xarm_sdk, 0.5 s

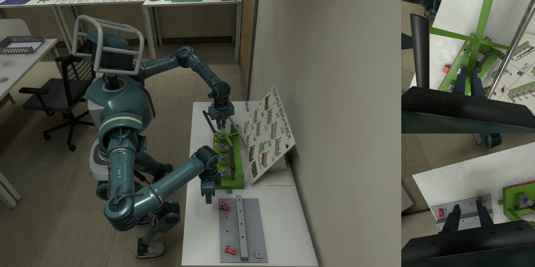R 325 -415 150, 0 0 -100, 21 98 0, 36. L 465 -41 150, 1 3 -100, 99 12 1, 12. Base. Camera 217 -1004 1007, 11 73 -67, 98 -19 -4
right.set_servo_cartesian([324.9, -415.0, 150.3, -179.8, 0.3, 167.9])
right.set_gripper_position(280)
left.set_servo_cartesian([465.1, -41.4, 149.6, 179.2, -1.6, 96.6])
left.set_gripper_position(91)
base.move(0.0, 0.0, 0.0)

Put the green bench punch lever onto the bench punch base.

right.set_servo_cartesian([324.8, -414.9, 150.7, -179.9, 0.3, 167.9])
left.set_servo_cartesian([452.1, -129.2, 129.1, 179.1, -1.2, 78.0])
left.set_gripper_position(52)
base.move(-0.1, -0.2, 0.0)
